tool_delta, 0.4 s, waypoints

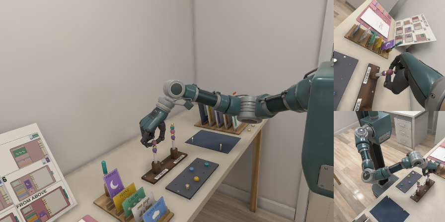R -78 364 695, -9 99 10, -79 0 -62, 6, tips 18 31 107, 18 61 108, 6 44 68, -10 42 60, -22 40 54. Base. Camera 480, -3 32 95, 100 8 0

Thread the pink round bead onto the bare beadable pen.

R500499502500500500497t500501500i501497499m500500500r500500500l500500500 B500500500
